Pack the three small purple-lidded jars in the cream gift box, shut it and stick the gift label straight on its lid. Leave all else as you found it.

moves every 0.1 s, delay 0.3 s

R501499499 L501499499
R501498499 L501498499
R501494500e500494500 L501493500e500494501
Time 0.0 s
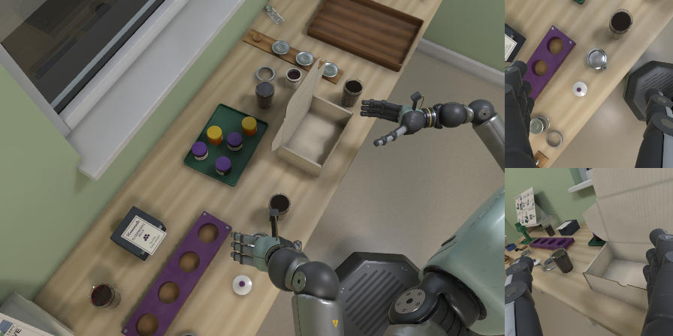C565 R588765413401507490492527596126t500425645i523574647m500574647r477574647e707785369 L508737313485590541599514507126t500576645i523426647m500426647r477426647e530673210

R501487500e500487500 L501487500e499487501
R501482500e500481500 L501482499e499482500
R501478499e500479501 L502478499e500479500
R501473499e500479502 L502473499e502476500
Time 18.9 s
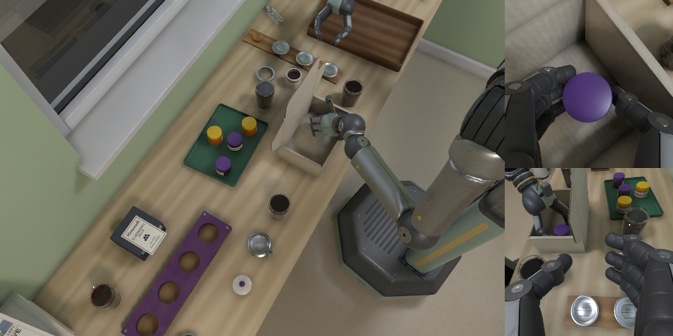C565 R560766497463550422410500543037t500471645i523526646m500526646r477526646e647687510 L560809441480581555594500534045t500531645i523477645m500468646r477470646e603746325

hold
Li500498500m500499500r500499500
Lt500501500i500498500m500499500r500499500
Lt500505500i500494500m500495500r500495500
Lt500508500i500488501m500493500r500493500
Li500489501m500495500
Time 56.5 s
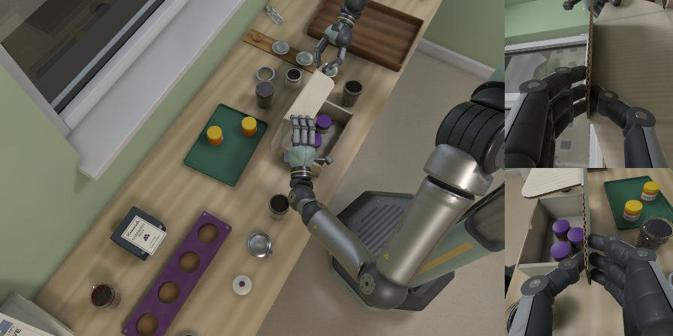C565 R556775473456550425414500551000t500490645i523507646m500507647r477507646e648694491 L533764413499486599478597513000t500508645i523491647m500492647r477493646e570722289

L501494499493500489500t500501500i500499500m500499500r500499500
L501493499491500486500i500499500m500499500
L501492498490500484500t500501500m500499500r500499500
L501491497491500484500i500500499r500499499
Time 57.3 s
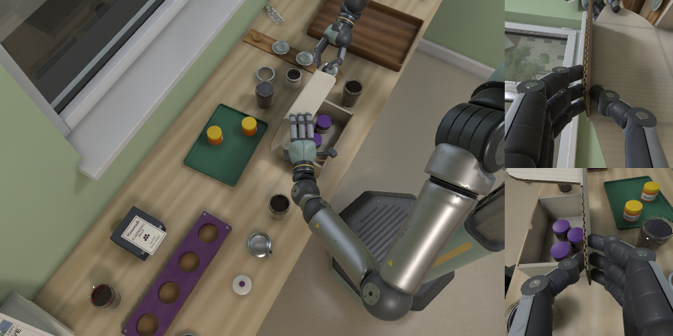C565 R556775473456550425414500551000t500490645i523507646m500507647r477507646e648694491 L533761413497504600507600496003t500510645i523487648m500489648r477491647e569715282

L498488492491500485500t500511500i500486498m500491500r500490500
L497487490491500485500i500495500
L496486488491500485500i500501501
L495484486491500485500i500504501m500499500
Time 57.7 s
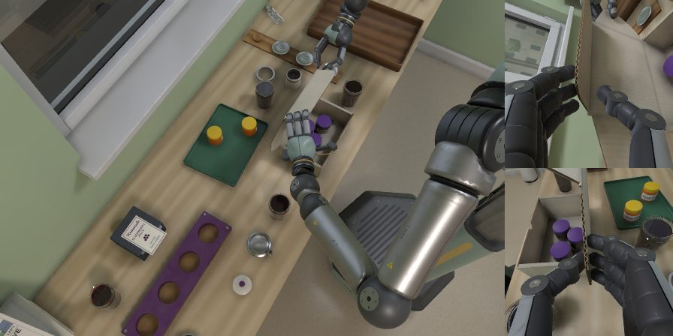C565 R556775473456550425414500551000t500490645i523506646m500507647r477507646e648694491 L532757410499519598530594482024t500520645i523477646m500478646r477480647e564705278

L495484486491501485500e494482495
L493486485491501484500e498491497
L490493486491500484500e497500502
L488501489491500484500e491502507
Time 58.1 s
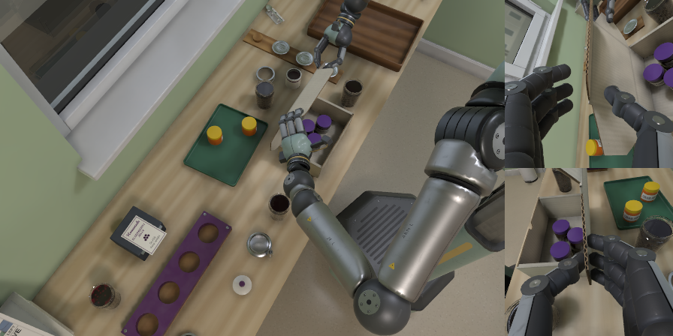C565 R556775473456550425414500551000t500490645i523507646m500507647r477507646e648694491 L530752405505531595551581470035t500527645i523472646m500474646r477474647e560694275

L486509492491500484500e481498512
L484514494491501485500
Rt500510495m500494496r500496498 L483517494491501484500
L484517495491500484500
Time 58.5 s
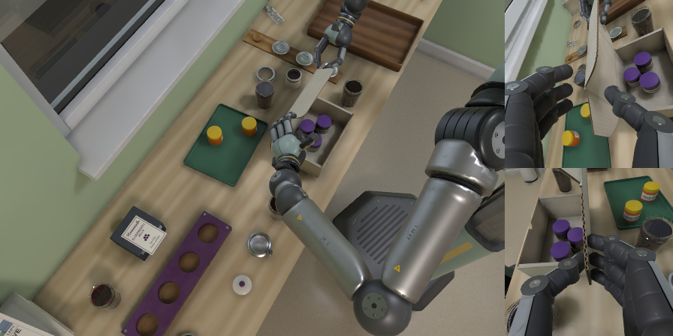C565 R556775473456550425414500551000t500490645i523507646m500507647r477507646e648694491 L526749399515541590568562461036t500527645i523474646m500474646r477474647e559693275

L485516495492500485500
L486515494492500486500
L486515493492500487500
L487514494493500489500
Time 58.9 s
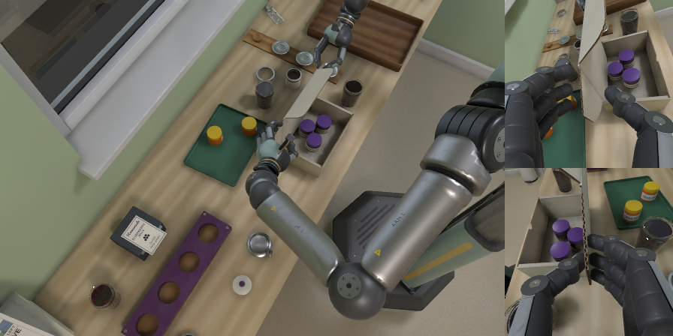C565 R555775473456550425414500551000t500491645i523507646m500507646r477507646e648694492 L519757396526548584580537454036t500527645i523474646m500474646r477474647e547689282

L490513497494500489500e487519524
L495515503494501490500e490525527
L501517511495501492500
L508517518497500495500
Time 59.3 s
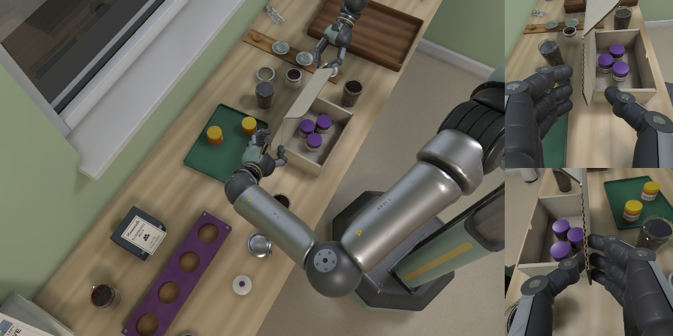C565 R555775473456550425414500551000t500491644i523507646m500507646r477507646e648694492 L512764393536550579586515451036t500527645i523474646m500474646r477474647e538688291

L512515521498500498500
L512511517
L510507513
L506503506
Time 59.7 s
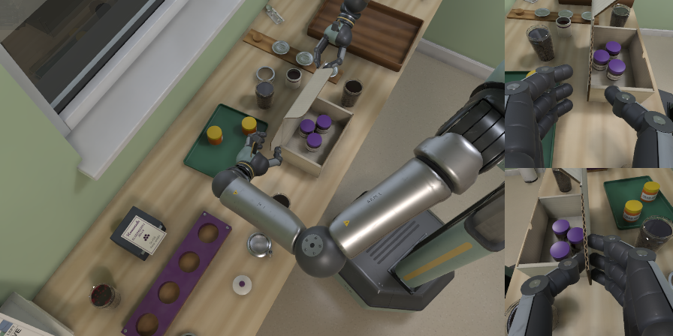C565 R555775473456550425414500551000t500491644i523507646m500507646r477507646e649694492 L511771397543550575586501450036t500527645i523474646m500474646r477474647e535698301

hold
hold
hold
Lt500498500i500502500m500502500r500502500
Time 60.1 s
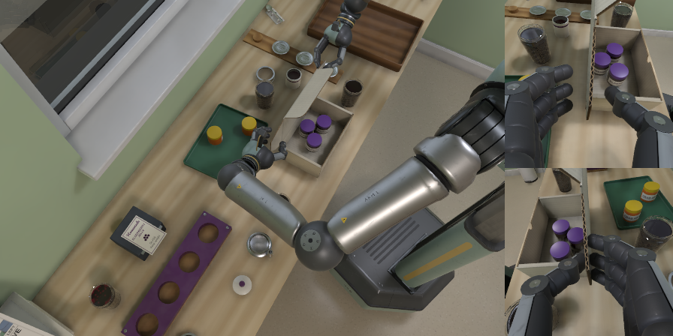C565 R556775473456550425414500551000t500491644i523507646m500507646r477507646e649694492 L515775403544550575586500450036t500527645i523474646m500474646r477474647e535702304

Lt500495500i500504500m500505500r500505500
Lt500495500i500504500r500505500
L502499500t500495500i500504500m500505500r500505500
Lt500495500i500504500m500505500r500505500
Lt500495500i500504500m500505500r500505500
Rm500494498 Lt500495500i500504500m500505500r500505500
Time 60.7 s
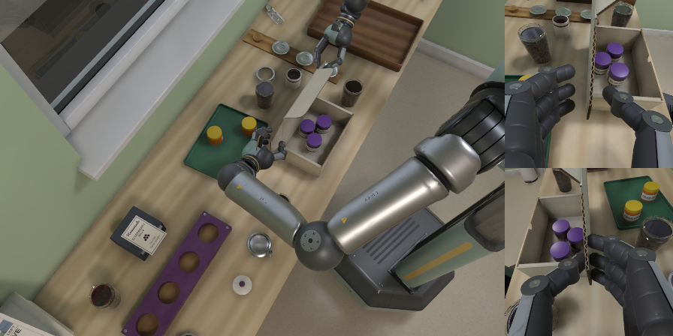C565 R555775473456550425414500551000t500491644i523507646m500507646r477507646e649694492 L514776403543550575586500450029t500524645i523477646m500477646r477478647e535702304

Lt500495500i500504500m500505500r500505500
Lt500495500i500504500m500505500r500505500
Lt500495500i500504500m500505500r500505500
Lt500495500i500504500m500505500r500505500
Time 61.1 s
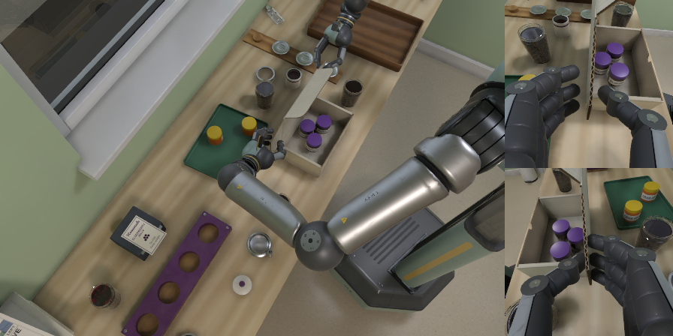C565 R555775473456550425414500551000t500491644i523507646m500507646r477507646e649694492 L515776403543550575586500450018t500519645i523481646m500483646r477483647e535702304

Lt500495500i500504500m500505500r500505500
Lt500495500i500504500m500505500r500506500
Lt500495500i500504500m500505500r500506500
Lt500499500i500504500m500505500
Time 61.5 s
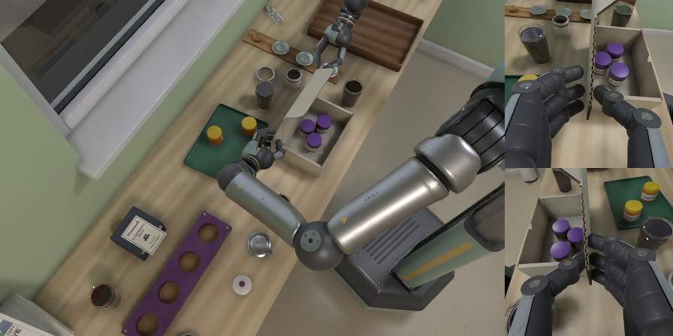C565 R556775473456550425414500551000t500491644i523507646m500507646r477507646e649694492 L515776403543550575586500450007t500513645i523486646m500489647r477489647e535702304

Li500505500m500500499r500500499
R502499499500501500500 L502499500500499500500t500500499i500505500m500500499r500500499
R504499497500506500500 L505499499500495500500t500498499i500502500m500502499r500502499
R507500494500510500500 L508498497500490500500t500494497i500500499m500504499r500505498
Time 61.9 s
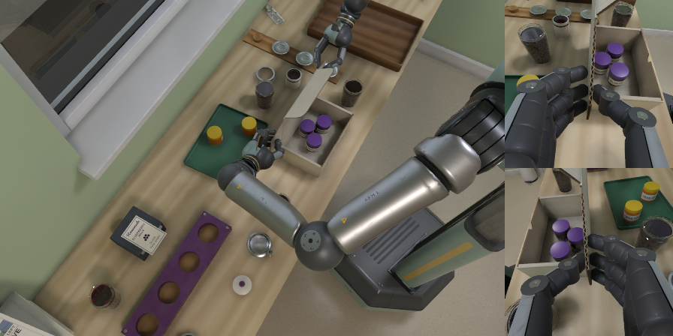C565 R556775473456550425414500551000t500491644i523507646m500507646r477507646e649694492 L514776403543550575586500450000t500511646i523490646m500493647r477493648e535702304

R510500492500514501500 L511498495500486500500t500490496i500502498m500506498r500507498
R510500490500517501500 L512497495500484500500t500488495i500504498m500507498r500508497
R509500489500518500500e544515506 L512497497501482500500
R508500489500519500500e539513503 L512497499501481500500i500503499r500509497
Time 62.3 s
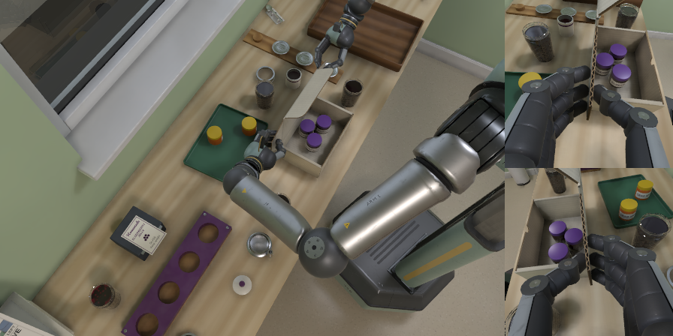C565 R556775473451550429418501557000t500491644i523506646m500507646r477508646e656696495 L515776403538551578590500456000t500511645i523493647m500493647r477493647e538702299

R506500488500518500500r500493498e535515498 L513498500501481500500m500507497
R506500487499518500500e530516495 L513497501501481500500
R505500486499518501500 L514497503501481500500
R504500485500518501500 L514497504501481500500
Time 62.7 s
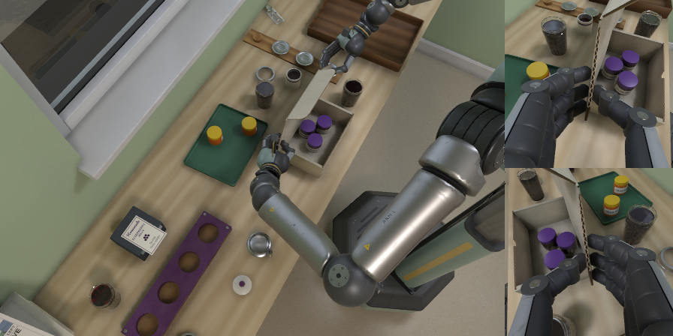C565 R560775470433551445436500577000t500491644i523506646m500507646r477508646e676701499 L519775401517551585598500481000t500509645i523494646m500494647r477493647e550702286

R503500484500518500500 L514498505501482500500e533517491
R501500484499519500500 L513498506501482501500e533518495
R500500485499518501500i500492497r500496498 L512498506501481501500i500506498r500506497
R500500485500518501500 L513498507501481500500
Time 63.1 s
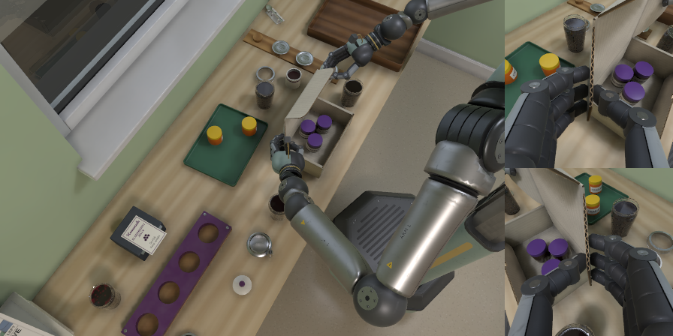C565 R562775466421550465460499592000t500491644i523508646m500507646r477507646e689708497 L523775401492551586600500509000t500509645i523493646m500494647r477494647e565707279

R499500485500518501500 L513497508501482500500
R498500485500518501500e495521484 L512497509500482501500
R497500485500518500500e490521483 L511498510500482501500
R496500485500518500500e487524479 L511498510501482500500
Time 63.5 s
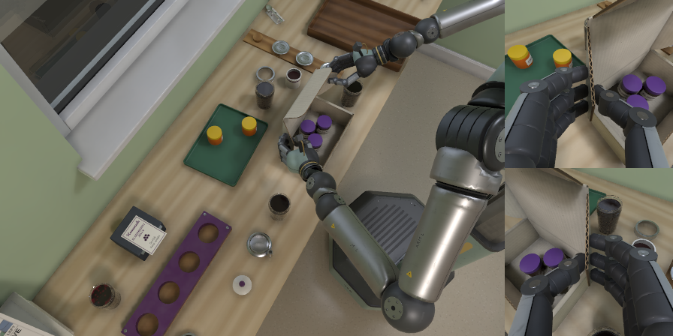C565 R562775462414550489487500599000t500491644i523508647m500507646r477506646e694715492 L527775402469550580593500536000t500510645i523491647m500493647r477495647e580715278

R495500486500518501500e483526475 L510498511501482500500i500508497m500508497r500504499
R495500486501518501500t500509496i500491496r500497500e478525473 L510498512500482501500
R495501487501518501500e473523471 L510499512501483501500
R496502487501516502500e472521471 L510500511502485502500
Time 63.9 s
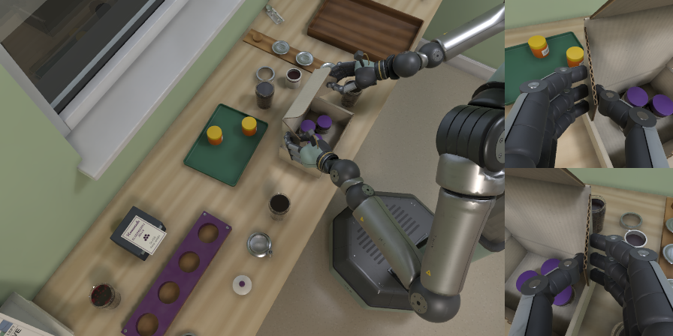C565 R562775458414550512515500599000t500491644i523509647m500507646r477506646e692724485 L531775405447550569579500561000t500510645i523491647m500493647r477496646e599727284

R499505488503511505500e477517474 L511503507504489506500
R504507489506507509500e486514477 L512505503505494510500
R508510490509503513500e495512479 L513509499507498513500
R510513491510500515500e501512481 L514511497509501515500
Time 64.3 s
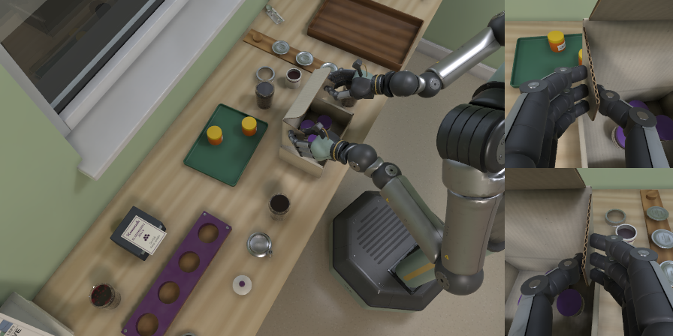C565 R560775454420549534540501592000t500491644i523509647m500507646r477506646e682733473 L533775408431549553561500579000t500510645i523491647m500493647r477496647e619737300

R511515492511498515500e503511481 L514513496509503516500
R510516493512497515500e501511480 L512515497509503516500i500509496m500508496r500503499
R508516494512497515500 L511516497509504516500
R507517495512496515500 L509517497508505517500
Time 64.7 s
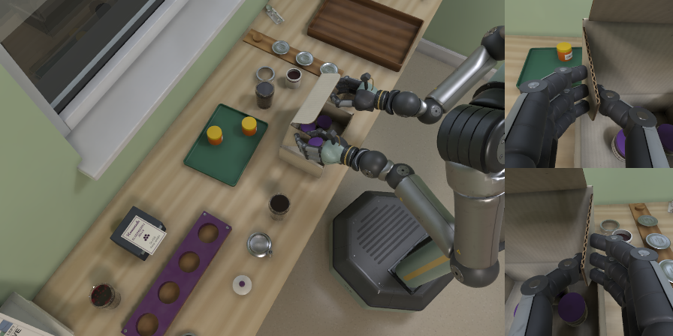C565 R564778451415531543546500589000t500491644i523509647m500507646r477506646e680739465 L538778406421530553556502583000t500510645i523490647m500493647r477496647e627736302

R506516496512495514500e501512471 L507517497507506517500
R506515497512494512500e502512469 L506516497506506516500
R505513497511494510500e500510471 L505514497504506513500
R504510497509494508500e497507476 L503511498503506510500
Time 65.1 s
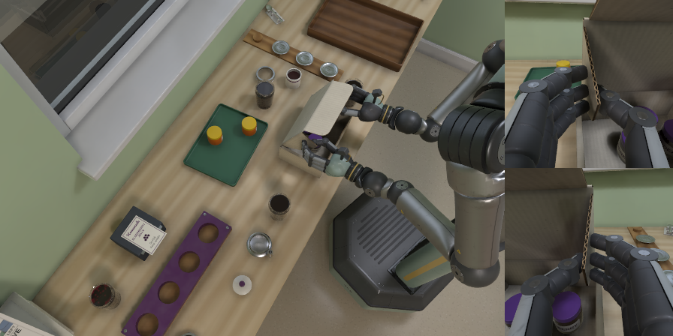C565 R568784449410504543543495590000t500491644i523509647m500507646r477506646e681743456 L542784403419504558558506581000t500510645i523491647m500494646r477496647e626737304

R502506497 L502506500501504506500
hold
hold
Rt500506497i500492497m500496498r500499499
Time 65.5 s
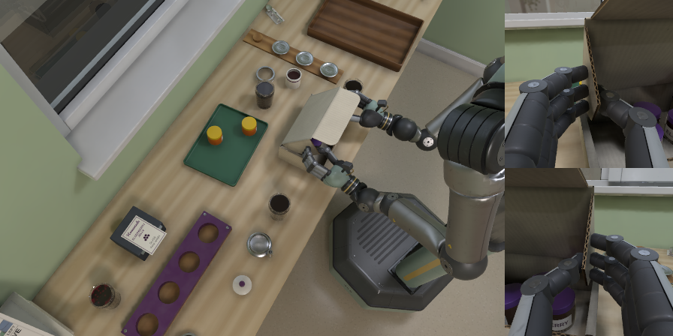C565 R571789449408483536538488592000t500491644i523509647m500507646r477506646e682747444 L544789401425484564563513577000t500510645i523491646m500494646r477496647e622740308

Rt500502499i500498499m500499499r500500499
Rt500499500i500501500m500501500r500501500e502501498
hold
Rt500499500m500501500r500501500
Rt500499500i500501500r500501500
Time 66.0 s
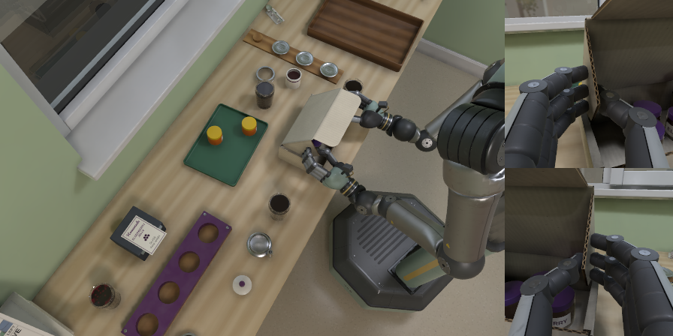C565 R571790449408482535537488592000t500490645i523510647m500508646r477506646e682748443 L544789401426483565563514576000t500510645i523491646m500494646r477495647e622740308

Rt500496500i500503500m500503500r500503500
Rt500493500i500506499m500508500r500509500
Rt500490500i500510499m500512500r500512500
Rt500488500i500513498m500516499r500513500
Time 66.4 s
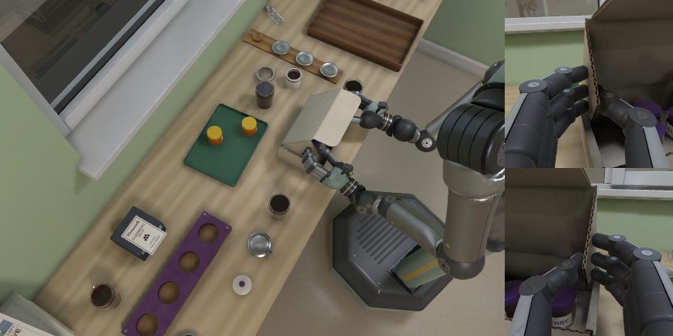C565 R571790448408482534537487592003t500489645i523513647m500510646r477508647e682748442 L544789401426483565563514576000t500510645i523491646m500494646r477495647e622740308

Rt500487500i500513499m500513499r500513500
Rt500487500i500510500m500510500r500512500
Rt500487500i500509501m500509501r500512500
Rt500489500i500507501m500508501r500510500
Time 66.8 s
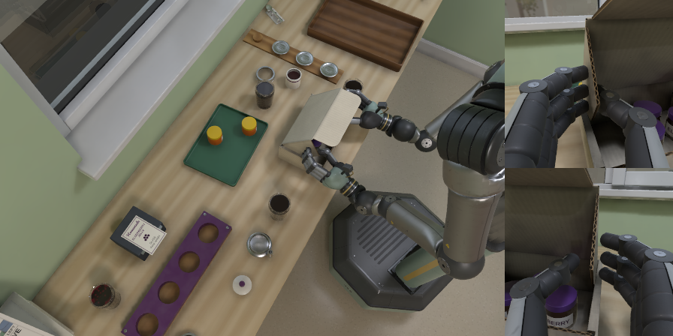C565 R571790448408482534536487592027t500478645i523524646m500523646r477520646e682748443 L544789401426483565563514576000t500510645i523491646m500494646r477495647e622740308

Rt500493500
hold
hold
hold
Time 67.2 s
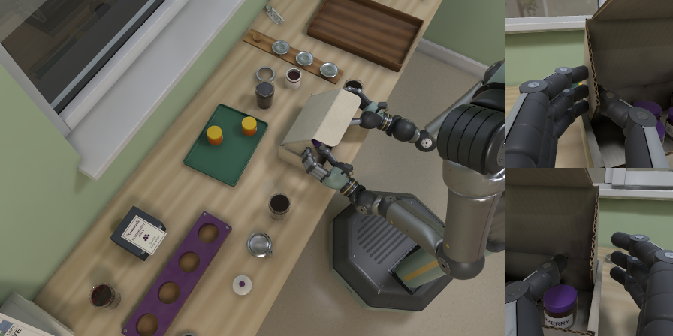C565 R571790448408482534536487592052t500465645i523534647m500534647r477533647e682748443 L544789401426483565563514576000t500510645i523491646m500494646r477495647e622740308

L501501504
R502499500
R504499499e507501498
R511500497e514502496
R520500494e521502497
R528499493501500500500 Lt500490496m500509496r500502499
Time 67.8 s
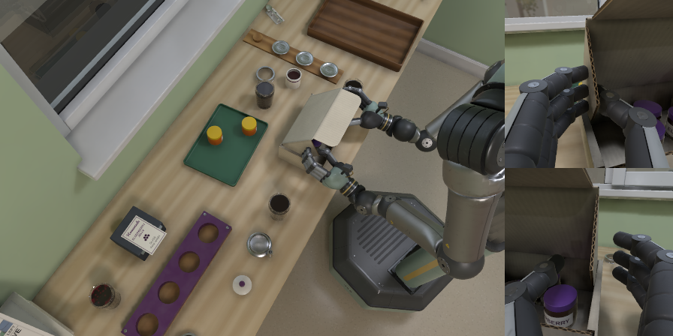C565 R571790448408482534536487592055t500463645i523535647m500536647r477535646e682748443 L543789401426483565563514576000t500510645i523491646m500494646r477495647e622740308

R533499494501499499500e531499504
R532496498503498497500e535495512
R529493505505497494500
R523489514507496491500
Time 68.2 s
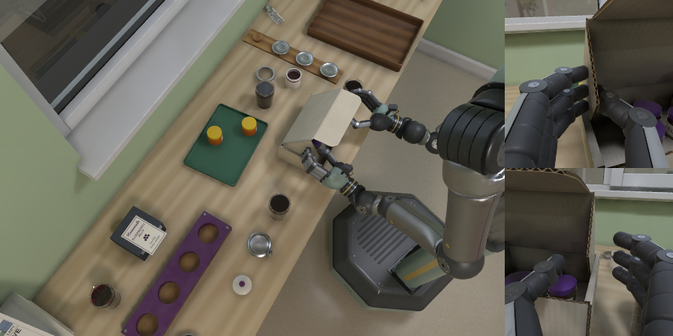C565 R581790446407483534536486592055t500463645i523535647m500536647r477535646e691748442 L543789401426483565563514576000t500510645i523492646m500494646r477495647e622740308

R518487520510494488500
R514485521511493487500
R512482520511493486500
R507480515510493486500 L501500502
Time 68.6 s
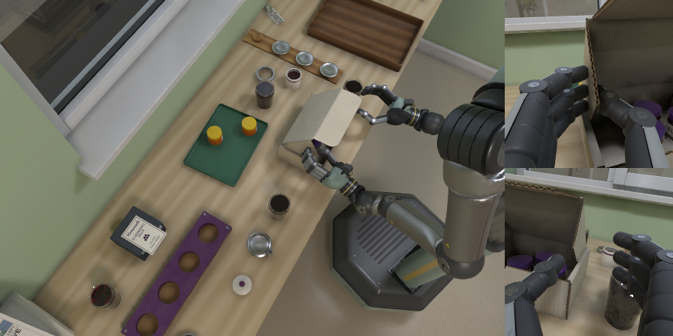C565 R592786449404491528529474592055t500463645i523535647m500536647r477535646e705744453 L544789401426483565563514576000t500510645i523492646m500494646r477495647e622740308

R501477511511493486500e512466538
R496475505511493487500e507469532
R493473502511493486500e505471528
R492472501511493486500e504472524
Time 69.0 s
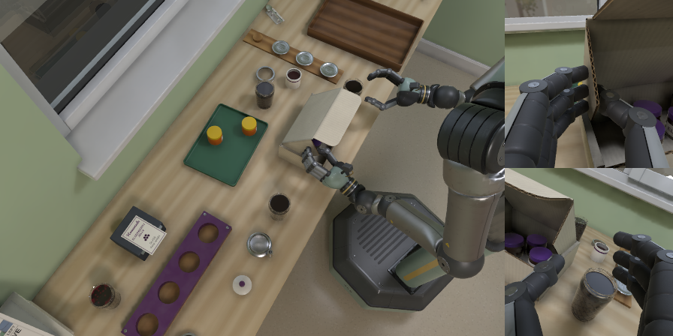C565 R596779457402508518512455588055t500463645i523535647m500536647r477535646e716730473 L544789401426483565563514576000t500510645i523492646m500494646r477495647e622740308

R492472501511493486500e502473522
R491474499510493486500e497476519
R489476497510493486500e492479518
R485477493511493486500e484483517
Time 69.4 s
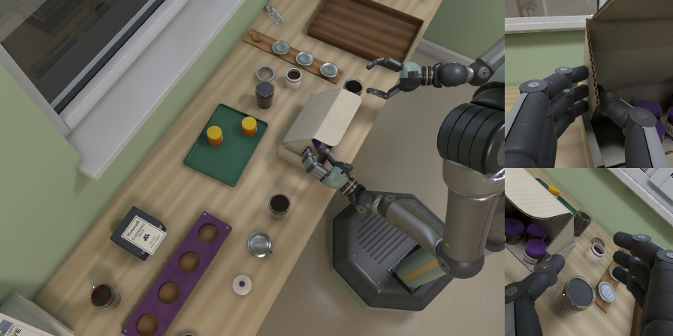C565 R593768458404526511493440579055t500463645i523535647m500536647r477535646e718717485 L544789401426483565563514576000t500510645i523492646m500494646r477495647e622741308

R484480490511493486500e477486516
R482482487511493486500
R481486484510493486500
R479489482510494486500
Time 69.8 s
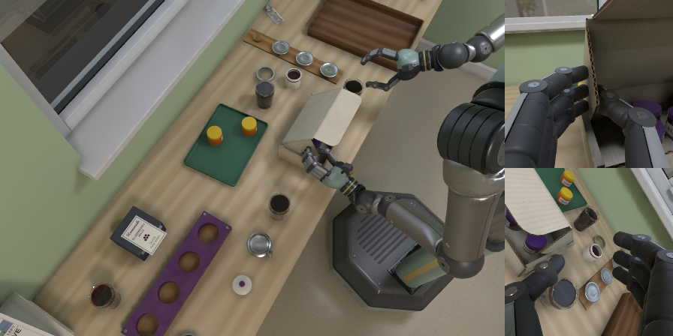C565 R587758456410544507472431567055t500463645i523535647m500536647r477535646e714708493 L544789401426483565563514576000t500510645i523492646m500494646r477495647e622741308

R478494480510494486500e437486512
R477500477510494487500e427486506
R478505476509494487500e424491495
R482511476506495487500e433500486
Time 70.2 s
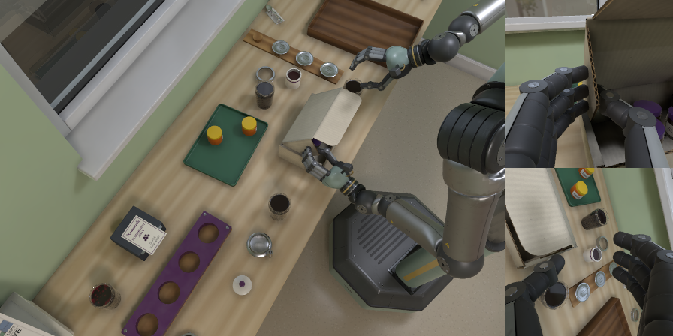C565 R579753449420560507452430552056t500463645i523535647m500536647r477535646e697704499 L544789401426483565563514576000t500510645i523492646m500494646r477495647e622741308

R488517479503496488500e450507482
R494522484500497488500e465508483
R498525490497497487500e476506487
R497524496495497486500e480501490
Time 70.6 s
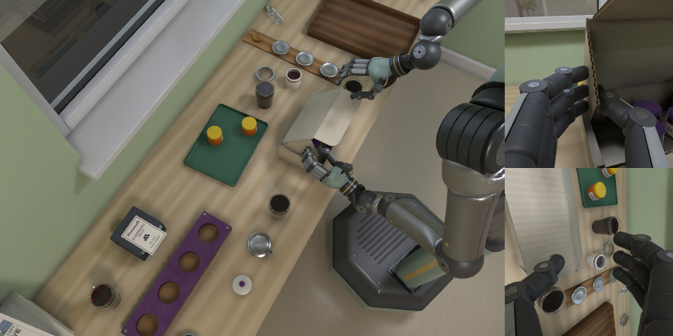C565 R569756439431572509436434540056t500463645i523535647m500536647r477535646e667700497 L544790401426483565563514576000t500510645i523492646m500494646r477495647e622740308

R496523500494497484500e478493493
R493519503493497483500e475488493
R491518504493496482500
R490516505493496483500t500498500
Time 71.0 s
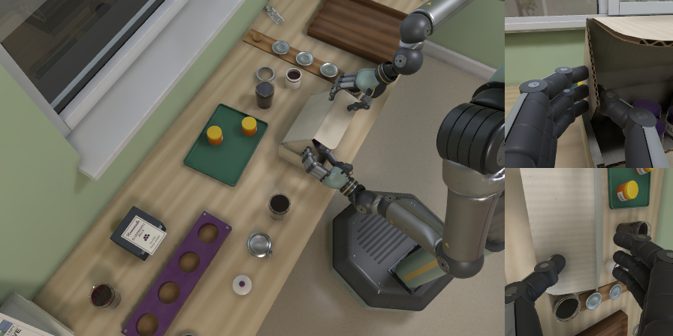C565 R567766435447585502423450540055t500463645i523535647m500536647r477535646e656702491 L544790401426483565563514576000t500510645i523492646m500494646r477495647e622740308

R489513506493497484500
R490511505494497486500
R493509504496498489500t500499501e477489487
R496505503498499494500t500500501e485490492
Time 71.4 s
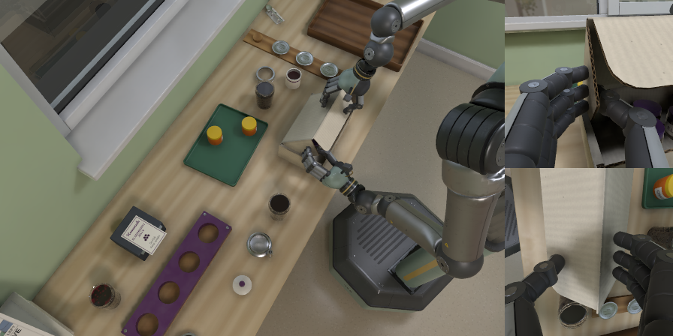C565 R564774436471595490411477539056t500462645i523535647m500536647r477535646e644698487 L544790401426483565563514576000t500510645i523492646m500494646r477495647e622741309

hold
Rt500502500
R501501501500500501500t500503500
hold
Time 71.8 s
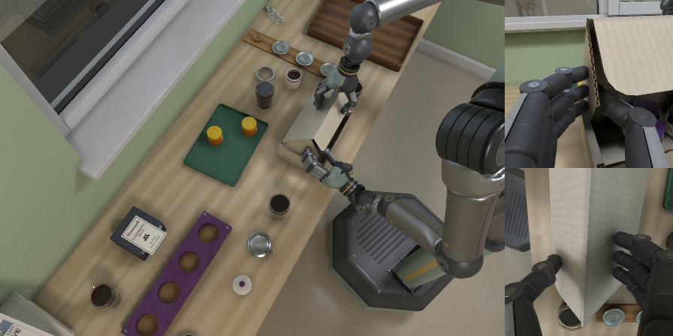C565 R561777437486598484408493538058t500460645i523535647m500536647r477535646e635694481 L543790401426483565564513576000t500510645i523492646m500494646r477495647e622740309

Rt500503500
R500501501501500501500t500501500i500499500m500499500r500499500 Lt500491496i500507497m500508497r500501500
Ri500495500m500495500r500496500 Lt500496499i500503499m500503499
Rt500500499r500495500 Lt500501500i500499500m500499500r500500499
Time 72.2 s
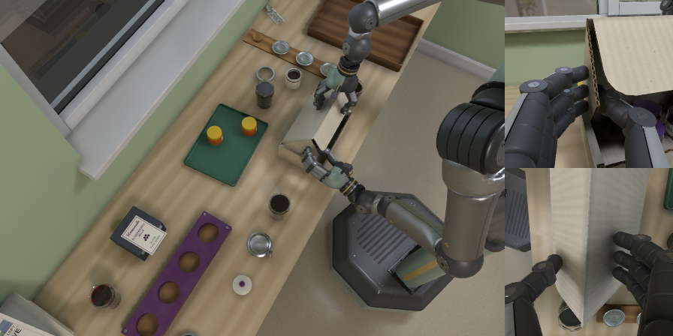C565 R561777437486598483408493538058t500460645i523535647m500536647r477535646e635694481 L544790401426483565563514576000t500510645i523492646m500494646r477495647e622740309

Ri500495500m500495500r500495500 Lr500499500
Rt500502500i500499500m500499500r500499500 Lt500501500i500499500m500499500
Rt500508500i500499500m500499500r500499500 Li500499500m500499500r500499500
Lt500502500i500498500m500498500r500497500
Lt500506500i500494500m500493500r500493500
Rt500505499i500498499m500497499r500498499 Lt500508499i500491500m500491500r500489500
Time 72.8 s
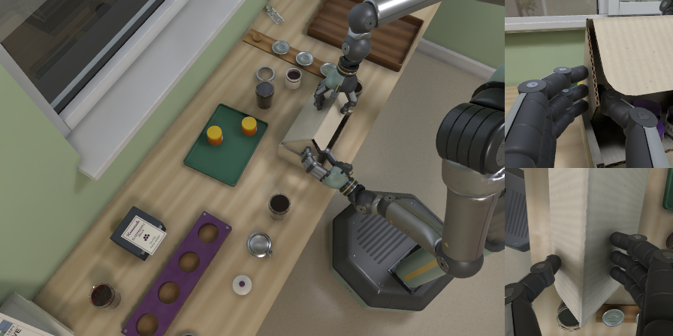C565 R561777438486598484408493538056t500459644i523532647m500532647r477532647e635694481 L544790401426483565564514576002t500512646i523490646m500492647r477494647e622740309

Lt500510499i500489500m500489500r500487500
Lt500509499i500491500m500490500r500489500
hold
Lt500503500i500498500
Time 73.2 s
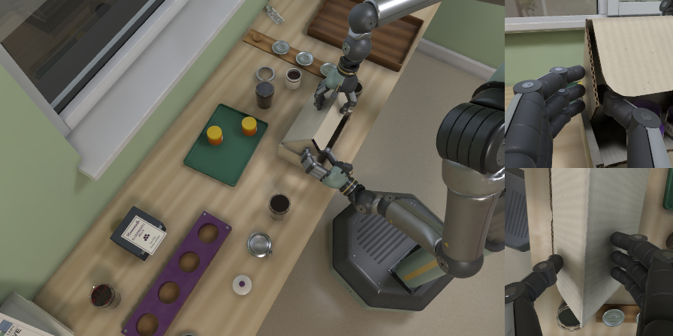C565 R561777437486598484408493537054t500461645i523532647m500533647r477533647e635694481 L544790402426483565564514576012t500516646i523485646m500487647r477488647e621740309

hold
hold
hold
L502499499
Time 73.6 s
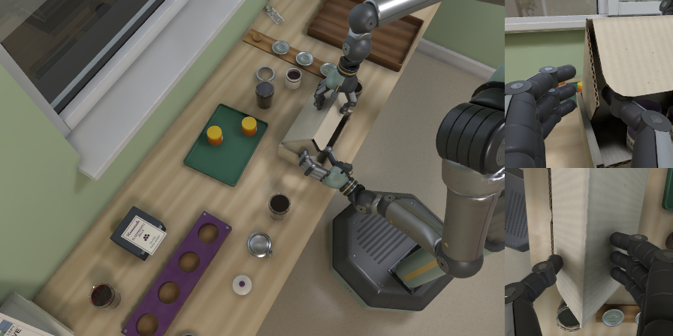C565 R561777438485598484408492537053t500461644i523532646m500532646r477533646e635694481 L544790402426483565564514576030t500524645i523477646m500477647r477477647e621740309

L507499496
L512499493
L518499489
R502500500 L523500485
R503504499502499504500 L525500484
R505508499505499508500t500506500i500497500r500497500 L526499483
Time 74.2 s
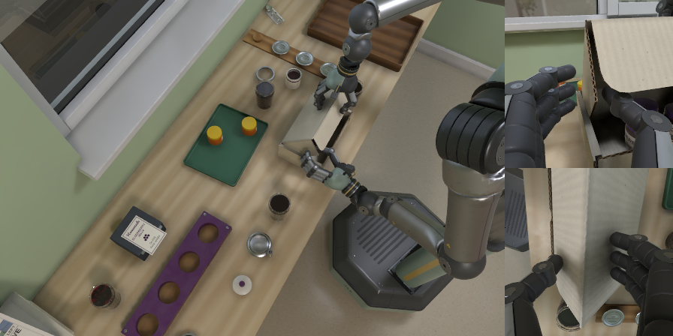C565 R561777438485598484408492537053t500461644i523532646m500532646r477533646e635694481 L546790400426483565564514576030t500524645i523477646m500477647r477477647e623739307

R507513497507499512500 L524499485
R508517497508499514500 L519500489
R509519496509499516500 L512500494
R508518496509499516500
